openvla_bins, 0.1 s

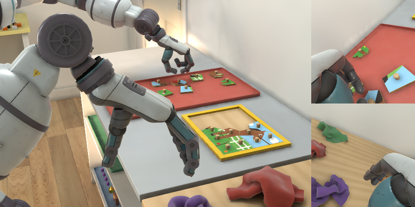R -13 99 740, 4 91 41, 99 1 -13, 119, tips 21 -14 152, 30 130 154, 6 130 155. L 96 -126 1760, 7 91 41, -100 8 0, 1, tips 24 -42 134, 27 -74 135, 8 -54 92. Base. Camera 654, -4 -91 -41

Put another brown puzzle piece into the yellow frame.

128 128 128 128 128 128 255 128 128 128 128 128 128 128 128 128 128 128 127 128 128 128 20 128 128 128 128 128 128 128 128 128 128 128 128
